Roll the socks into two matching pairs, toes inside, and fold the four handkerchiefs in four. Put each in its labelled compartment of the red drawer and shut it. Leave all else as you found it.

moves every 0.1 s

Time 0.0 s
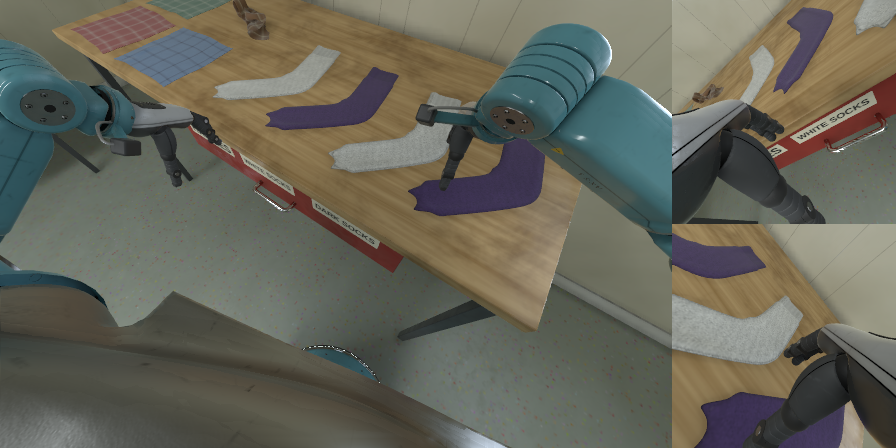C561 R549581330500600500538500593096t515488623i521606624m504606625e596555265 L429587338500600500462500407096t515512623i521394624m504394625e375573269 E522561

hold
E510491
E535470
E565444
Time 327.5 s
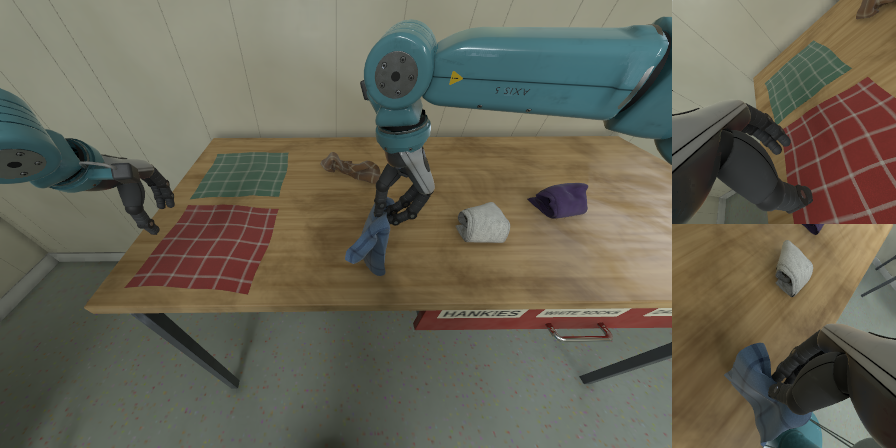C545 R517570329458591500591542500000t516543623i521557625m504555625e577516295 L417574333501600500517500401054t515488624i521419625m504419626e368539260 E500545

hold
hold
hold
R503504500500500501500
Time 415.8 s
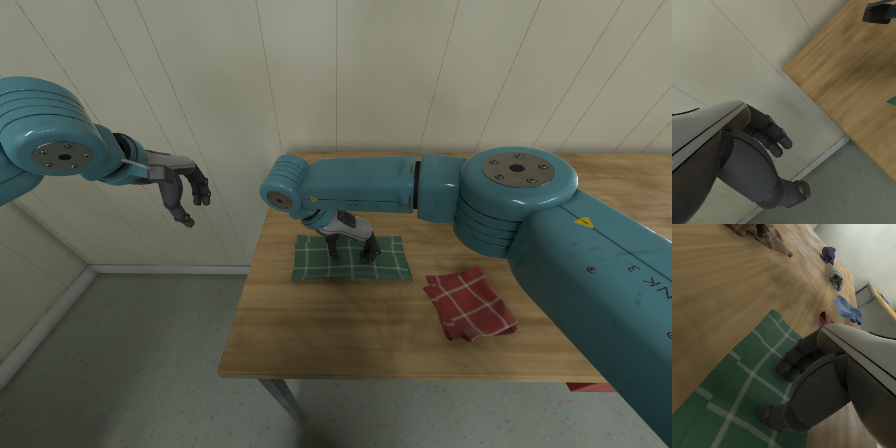C545 R505603332500600500600500499042t515518624i521575625m504575625e542542301 L432574336501600500498500400044t515482624i521424626m504424625e374545270 E500545

R498502500t502517497i499490498m500495499
R498502500t502527493i499483496m500491498
R498502500t503530490i499481495m500488497
R497501500t502519493
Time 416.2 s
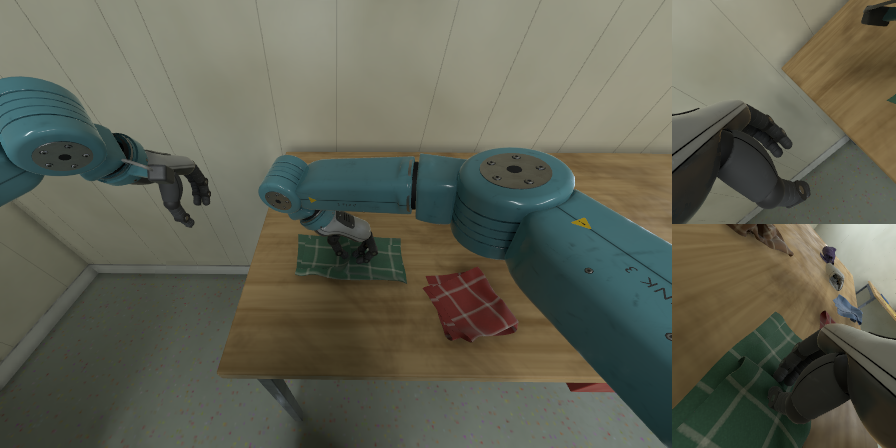C545 R504604332500600500600500499004t517543619i520558622m504566623e541542301 L432574336501600500498500400044t515482624i521424626m504424625e374545270 E500545

Rt500504499i500495499m500494499
R498500500t499498502i500498501m500499501
R498500500t499496503i500499501
R497501500t499493503i500501501m500502501
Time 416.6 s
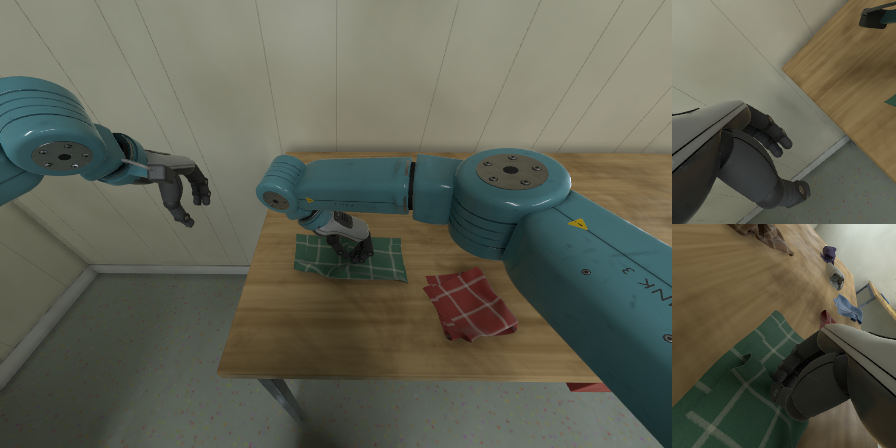C545 R503604332500600500600500499002t516543620i520558623m504561623e540542301 L432574336501600500498500400044t515482624i521424626m504424625e374545270 E500545

Rt499490504i500505502m500502502
R498500500t499488503i501507502m500503502
R498500500t499493503i501504502m500501502
R498501500t500495501i501503501m500500501
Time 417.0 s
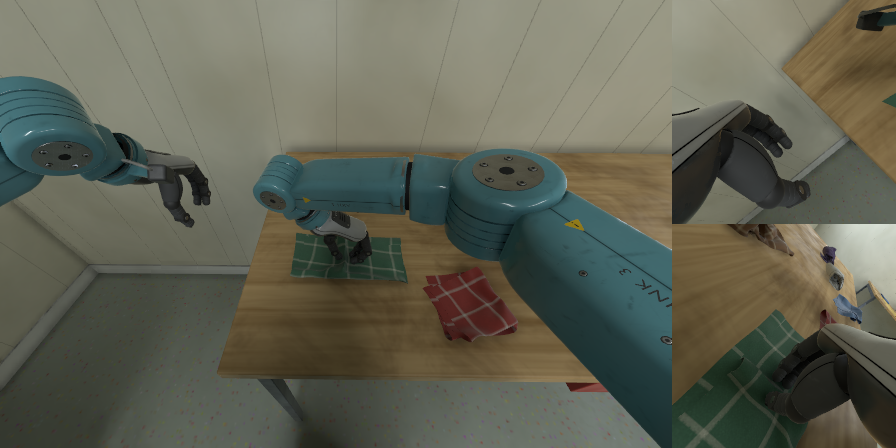C545 R502603332500600500600500499015t515533624i521562625m504564625e539542301 L432574336501600500498500400044t515482624i521424626m504424625e374545270 E500545

R498502500t500499501i500500501m500498501
R497502500t500504499i500498499m500499499
R497502500t501513496i499493497m500496498
R497502500t502523492i499486495m500493497
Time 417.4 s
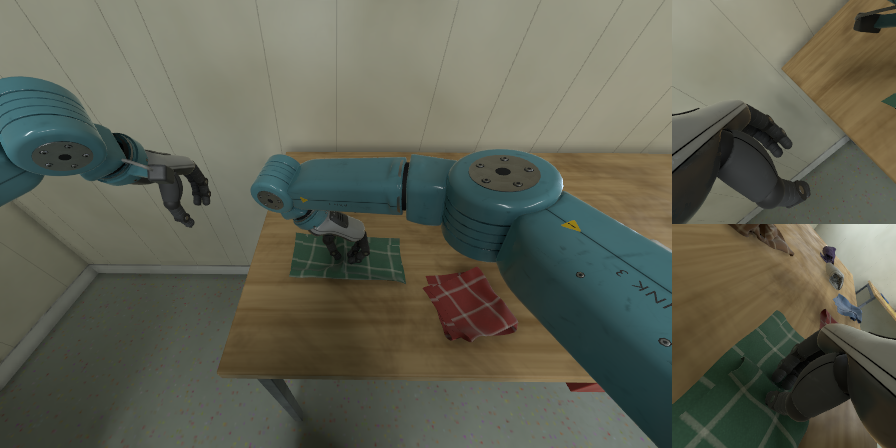C545 R501603332500600500600500499009t515537623i521560624m504562624e538542300 L432574336501600500498500400044t515482624i521424626m504424625e374545270 E500545

Rt504528487i499482493m500490496
R498500500t504525487i499484493m500491497
R498500500t504526486i499482492m500492497
R498501500m501492497
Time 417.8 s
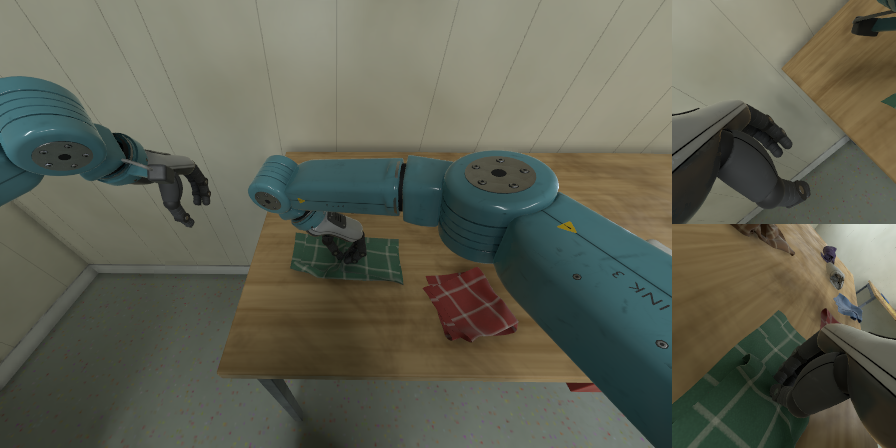C545 R500604332500600500600500499000t515543621i518557623m504557623e537542300 L432574336501600500498500400044t515482624i521424626m504424625e374545270 E500545

R498501500t505527485i502481491m501491496
R498500500i504480491
R498500500t505528485
Ri502479491
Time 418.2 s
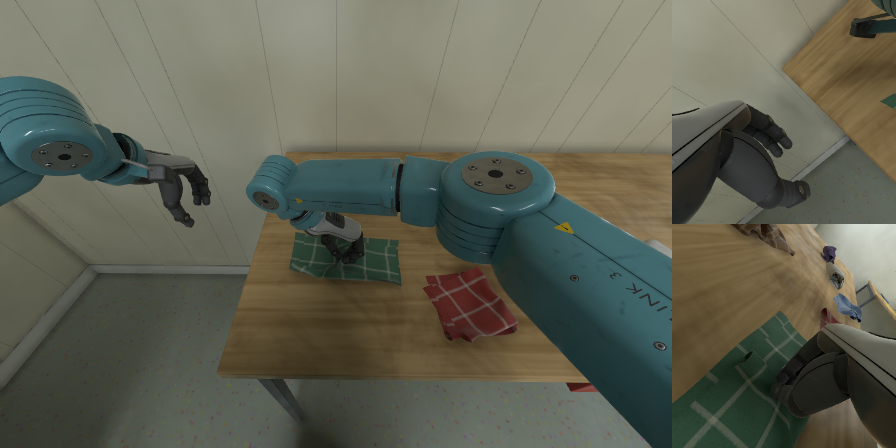C545 R500604332500600500600500499000t515544621i516557623m504556623e536542300 L432574336501600500498500400044t515482624i521424626m504424625e374545270 E500545

Rm501492496
R500501500
Rt502528484i499478490m500492497
Rt502528484
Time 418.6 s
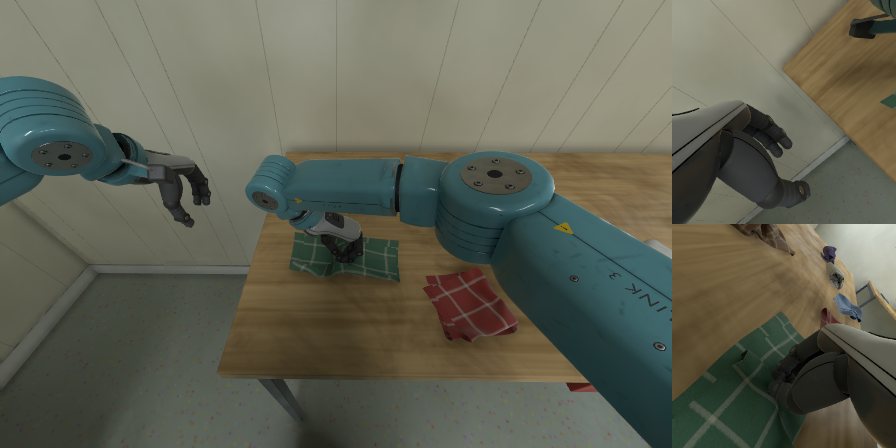C545 R500604332500600500600500499000t518544622i522557624m505552622e536542300 L432574336501600500498500400044t515482624i521424626m504424625e374545270 E500545

hold
Rt503529484i499477490
hold
Ri499477489m501495497
R500497501t502531483i498477489m501495498
R501493501
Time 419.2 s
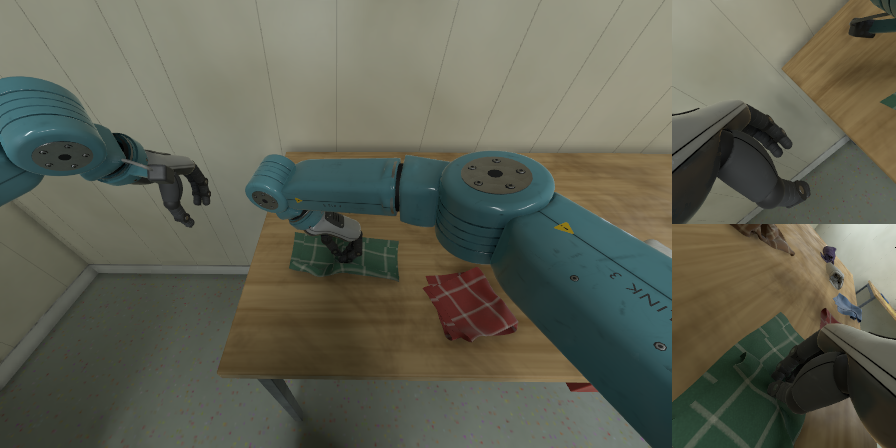C545 R500603332500600500600500499000t518544622i522557625m505550621e536542300 L432574336501600500498500400044t515482624i521424626m504424625e374545270 E500545

R501489501i497476489m500495498
R502486501
R502485501t502531482
R502485502i497475488m500495498e501486500
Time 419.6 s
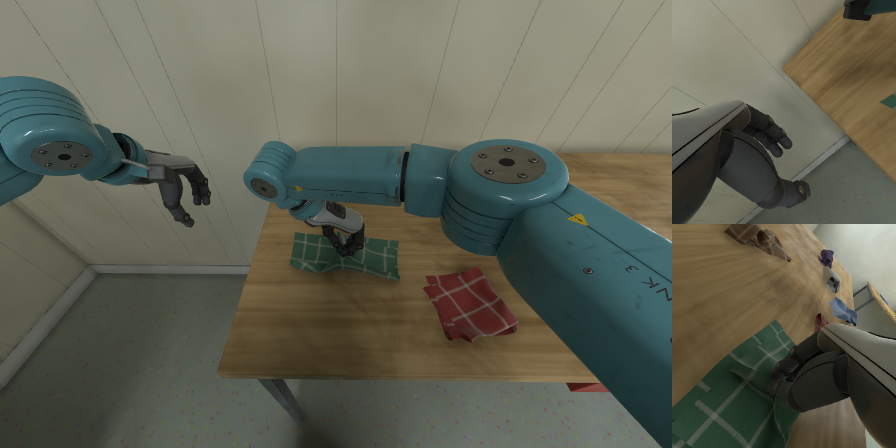C545 R500597332500600500600500499000t518545623i523557625m504549622e537539300 L432574336501600500498500400044t515482624i521424626m504424625e374545270 E500545

R502486502e499485500
R502486501e502485499
R501487501t503531482e501489499
R501490501e500491499
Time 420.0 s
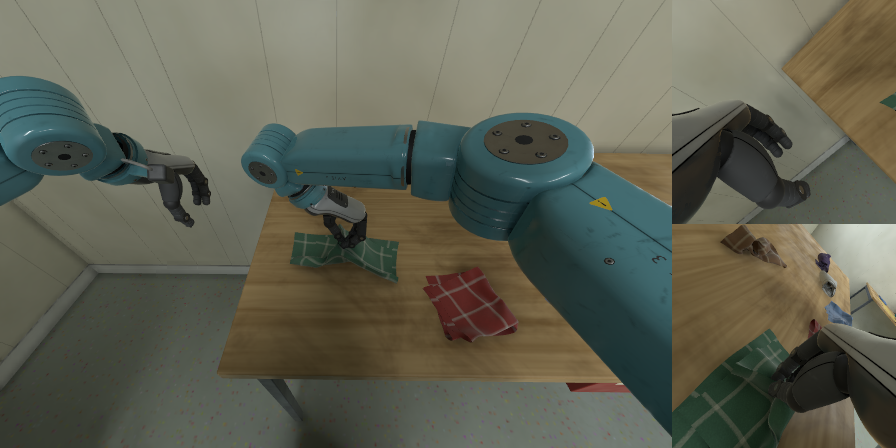C545 R501592333500600500600500499000t517545623i521557625m504549621e538533300 L432574336501600500498500400044t515482624i521424626m504424625e374545270 E500545

R500494501
hold
hold
hold
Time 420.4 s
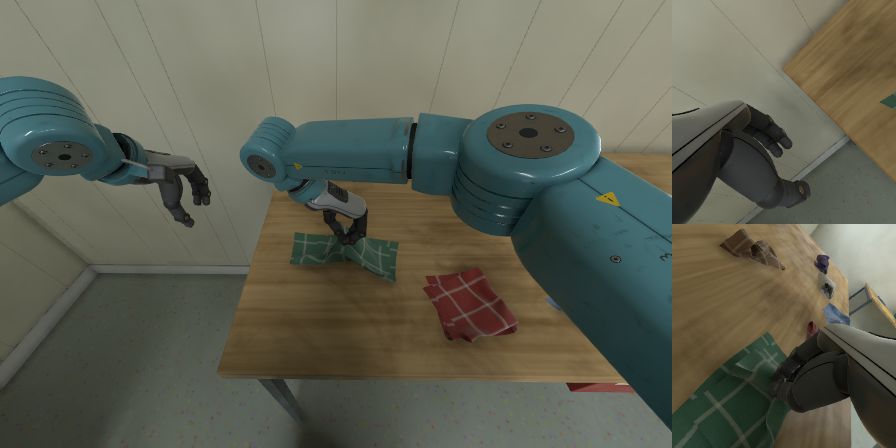C545 R501590333500600500600500499000t517545623i521557625m504549621e537531300 L432574336501600500498500400044t515482624i521424626m504424625e374545270 E500545

R500505499
R500510497
R500512497
R499511498e500511501
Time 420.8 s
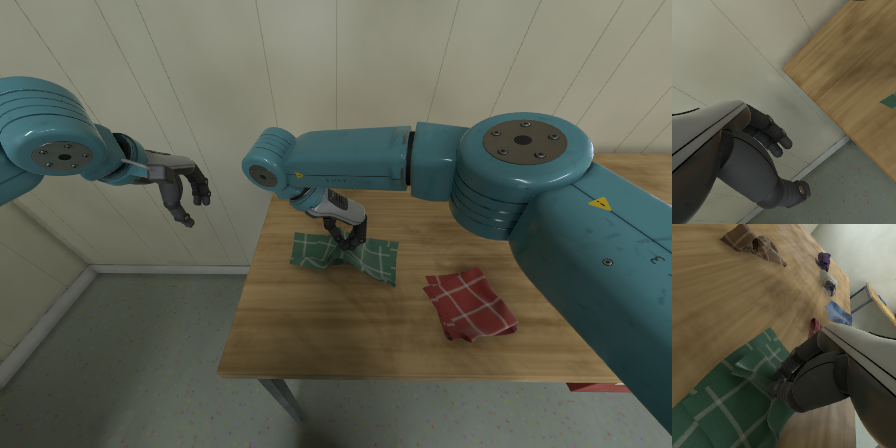C545 R501594332500600500600500499000t517545623i521557625m504549621e537533300 L432574336501600500498500400044t515482624i521424626m504424625e374545270 E500545

R499511498e500512501
R499511497e500511501
R499512497500500499500
R499512497
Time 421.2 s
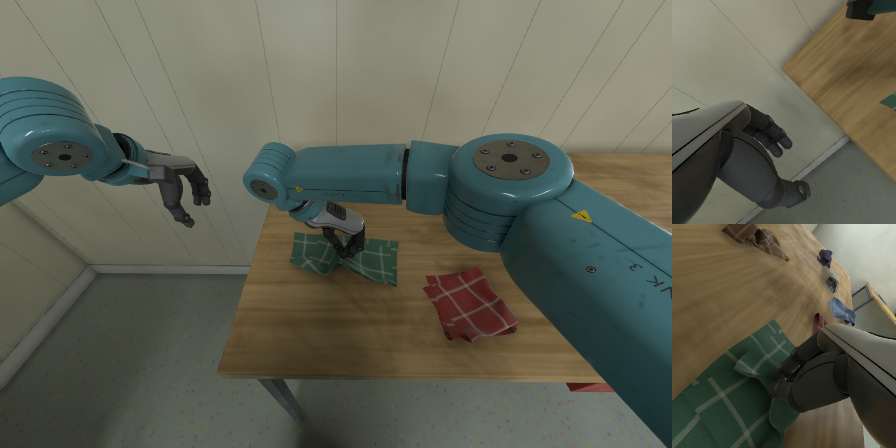C545 R500599331501600499600499499000t517545623i521557625m504549621e537538300 L432574336501600500498500400044t515482624i521424626m504424625e374545270 E500545

R499511498
R500510498
R500507498t502523488i499480491m501498499
R500504499t499506497i500492497m500505502
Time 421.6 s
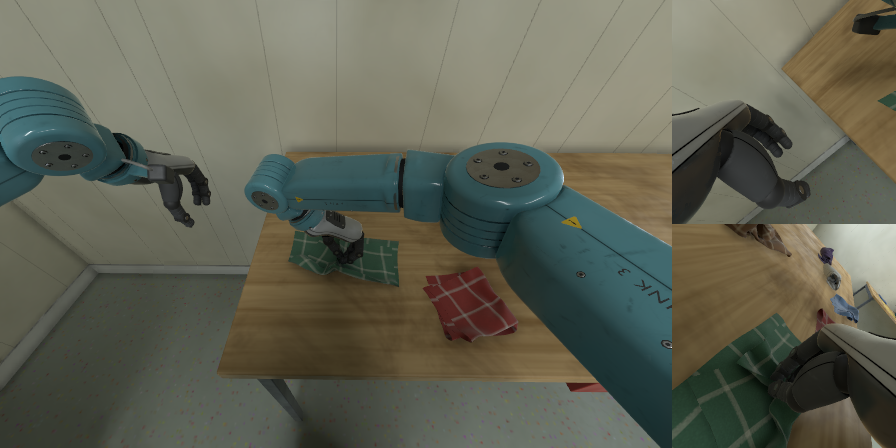C545 R500602330501600500600499499000t518544623i522557625m504549622e537540300 L432574336501600500498500400044t515482624i521424626m504424625e374545270 E500545

Rt498492501i500501499m500509503
Rt497491502i498502500m500510504
Rt497490502m500508503
R500500500t499493501i500503500m500505501
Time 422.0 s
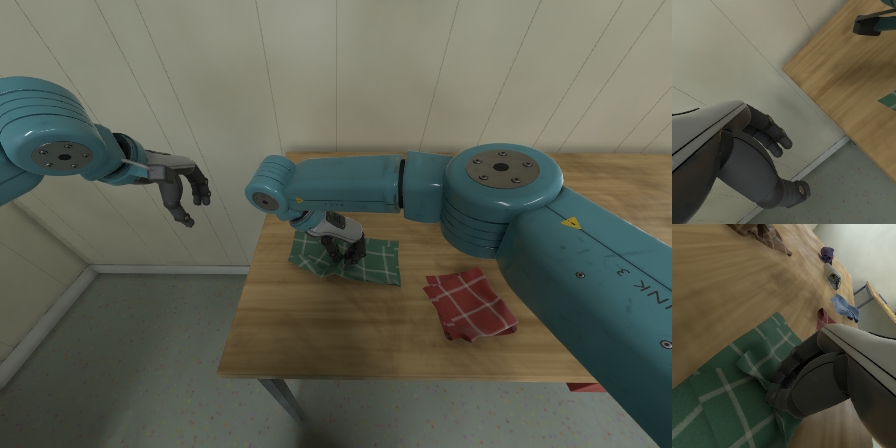C545 R500603330501600500600499499009t515535624i521558625m504559626e537540300 L432574336501600500498500400044t515482624i521424626m504424625e374545270 E500545

Rt499497500i500502500m500502500
R500501500t500499500
hold
Rt500498500i500502500m500502500
hold
Ri500502500
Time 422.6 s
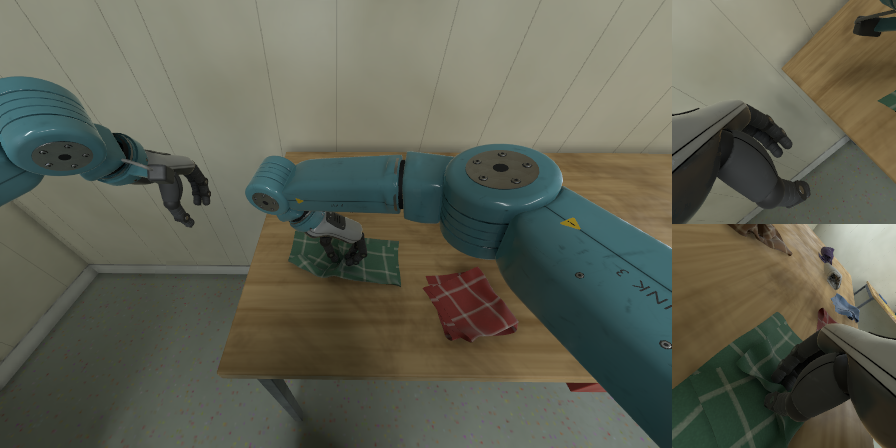C545 R500603330501600500600499499015t515532624i521561625m504562625e537540300 L432574336501600500498500400044t515482624i521424626m504424625e374545270 E500545

R500501500
Rt500498500i500503500m500502500
Rt500497500
Rm500502500
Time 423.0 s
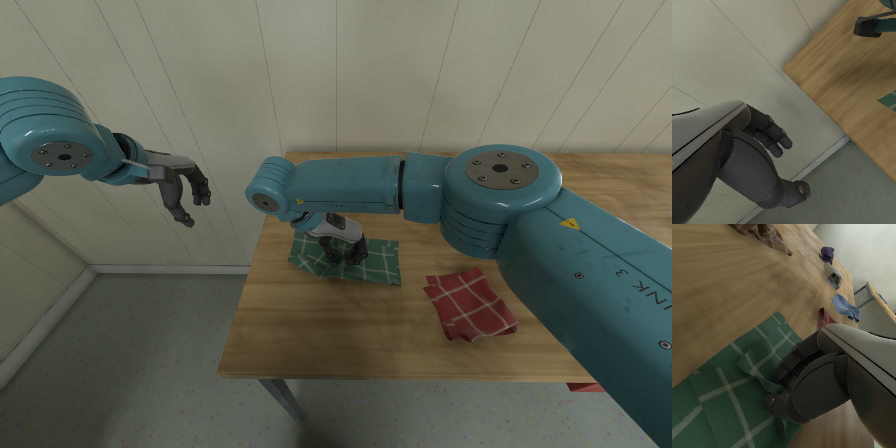C545 R500603330501600500600499499019t515530624i521564625m504564625e537540300 L432574336501600500498500400044t515482624i521424626m504424625e374545270 E500545

hold
Rt500497500i500502500m500503500
Ri500503500
R501500500i500502500
hold
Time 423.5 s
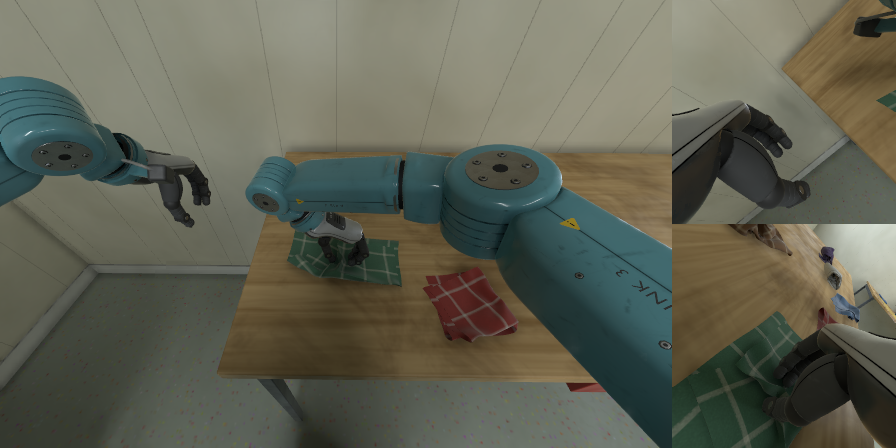C545 R501603330501600500600499499025t515527624i521567625m504567625e537540300 L432574336501600500498500400044t515482624i521424626m504424625e374545270 E500545

Rt501497500i500502500m500503500
Ri500503500
hold
Rt500499500
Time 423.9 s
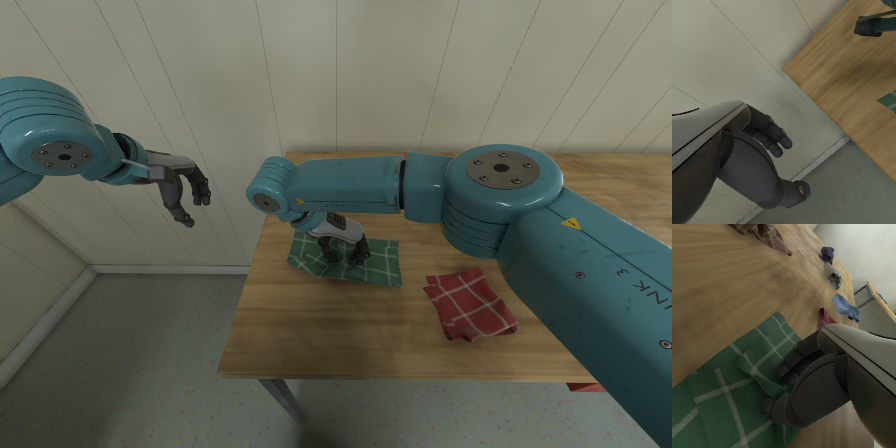C545 R501603330501600500600499499030t515524624i521570625m504570625e537540300 L432574336501600500498500400044t515482624i521424626m504424625e374545270 E500545

Rt500497500i500502500m500502500
R501500500i500502500m500503500
Ri500502500
Rm500501500
Rt500497500i500503500m500502500
Rm500502500
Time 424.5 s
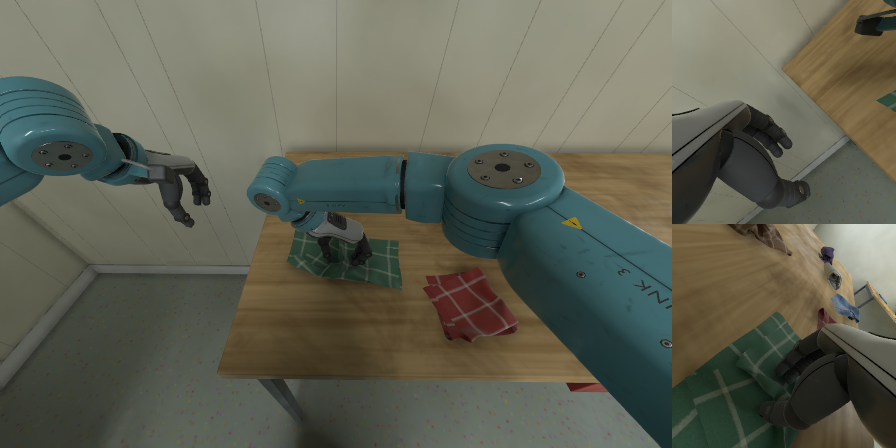C545 R501603330501600500600499499036t515521624i521573625m504572625e537540300 L432574336501600500498500400044t515482624i521424626m504424625e374545270 E500545

Rm500502500
hold
R501500500t500497500i500502500m500503500
Ri500503500m500503500
Ri500502500
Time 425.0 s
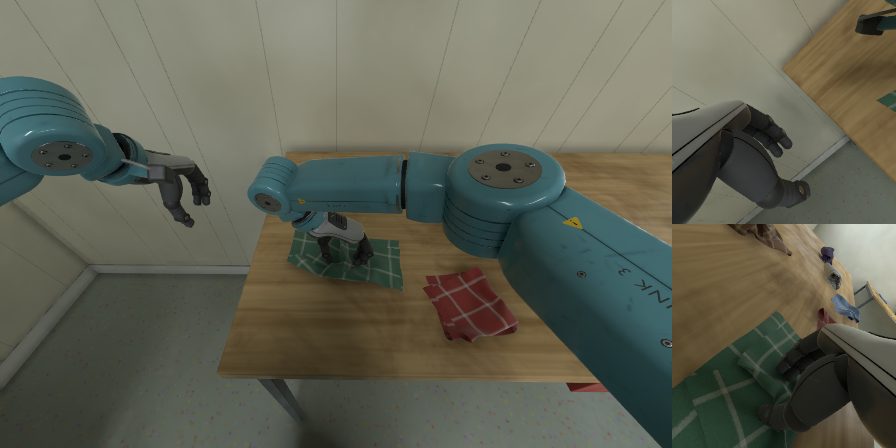C545 R501603330501600500600499499043t515518624i521576625m504576625e538540300 L432574336501600500498500400044t515482624i521424626m504424625e374545270 E500545

hold
Rt500498500i500502500m500502500
Rt500497500i500503500m500503500
R501501500
Ri500501500
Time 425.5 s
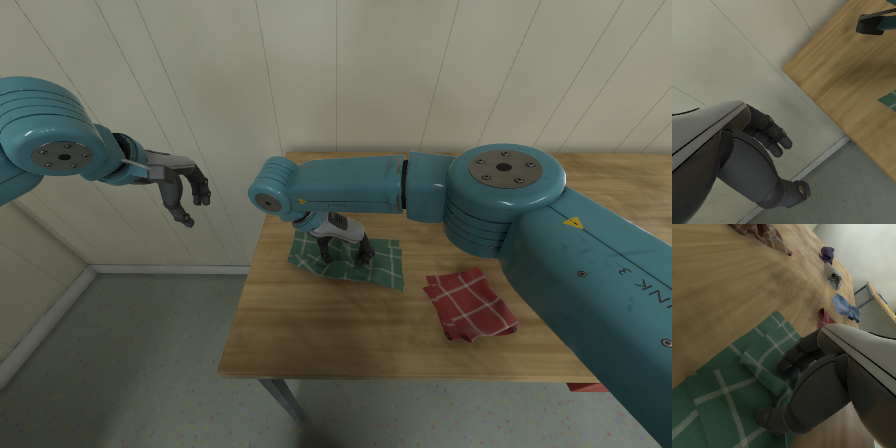C545 R501603330501600500600499499050t515514624i521579625m504579625e538540300 L432574336501600500498500400044t515482624i521424626m504424625e374545270 E500545

Rt500498500i500502500m500502500
R500500500t500497500i500503500m500504500
Rt501497500
Rt501497500i500501500m500503500
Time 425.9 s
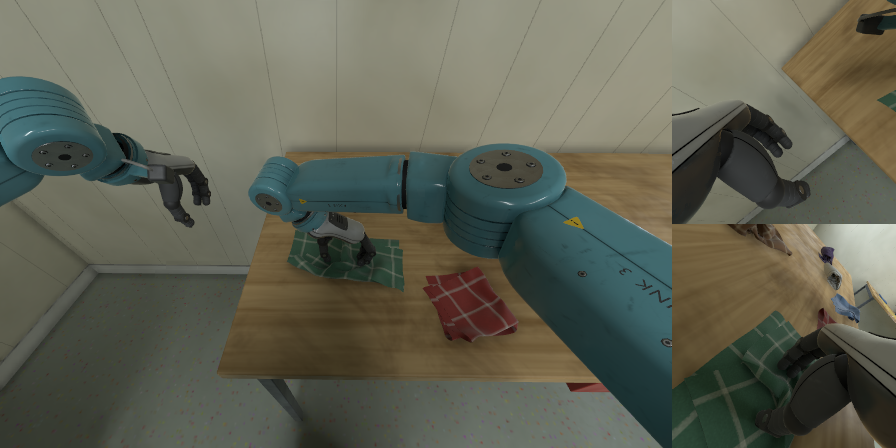C545 R501603330501600500600499499055t515512624i521582625m504582625e538540300 L432574336501600500498500400044t515482624i521424626m504424625e374545270 E500545

Rt500497500i500502500m500504500
Ri500502500m500504500
R501500500i500502500
Rt500499500m500501500
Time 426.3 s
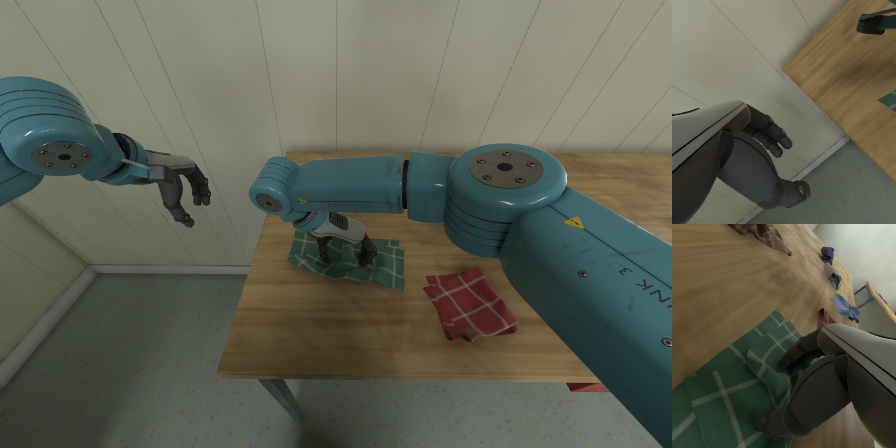C545 R502603330501600500600499499060t515510624i521584625m504586625e538540300 L432574336501600500498500400044t515482624i521424626m504424625e374545270 E500545

Rt500497500i500503500m500501500
Rm500501500
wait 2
Rt500498500i500502500m500502500
Rt500497500i500503500m500503500
R501501500
hold
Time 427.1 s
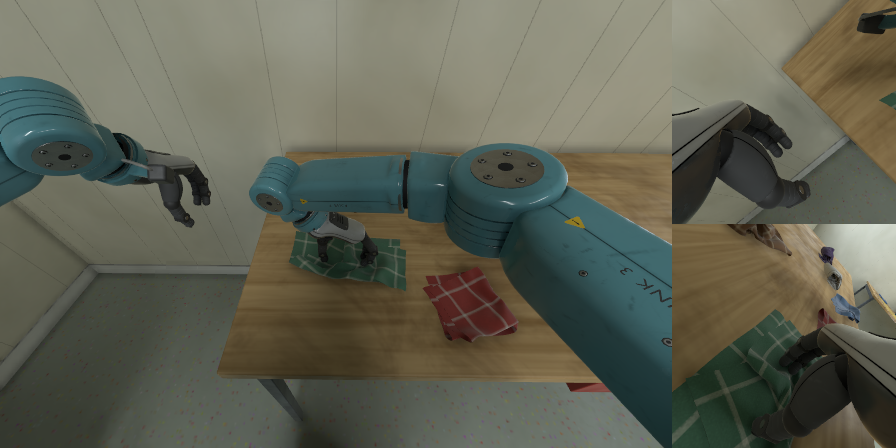C545 R502603330501600500600499499069t515505624i521589625m504588625e538540300 L432574336501600500498500400044t515482624i521424626m504424625e374545270 E500545

Rt500498500i500502500m500503500
Rt500497500i500503500m500504500
Rt500496500m500505500
hold
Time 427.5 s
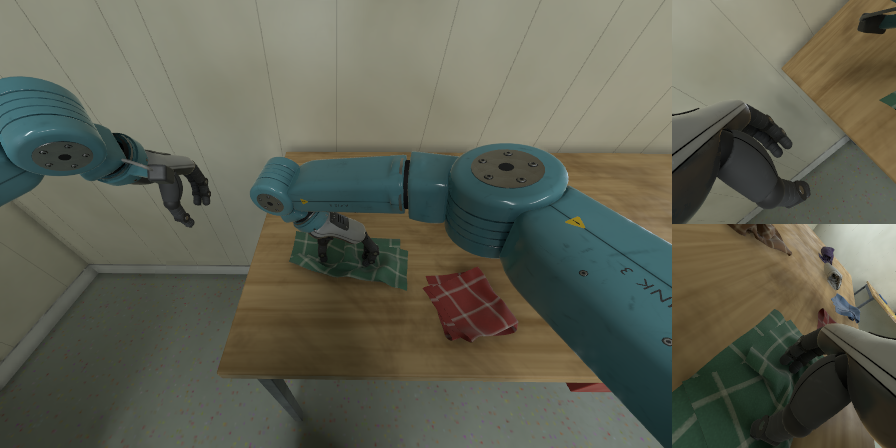C545 R502603330501600500600499499074t515502624i521591625m504591625e539540300 L432574336501600500498500400044t515482624i521424626m504424625e374545270 E500545

hold
Rm501502501
hold
hold
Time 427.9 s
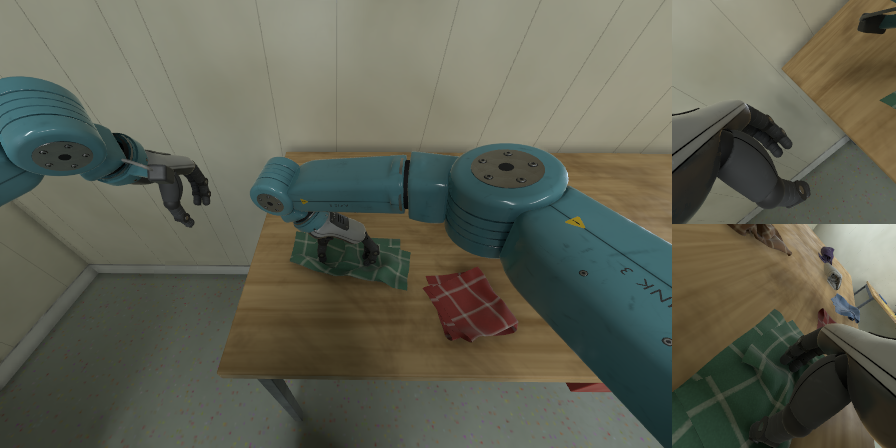C545 R502603330501600500600499499077t515501624i521592625m504593625e539540300 L432574336501600500498500400044t515482624i521424626m504424625e374545270 E500545

Rt500501500
Rm499500500
Rm500499500
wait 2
R500486500t500503500i500497500
R500472500t501513501i499492501m500496500
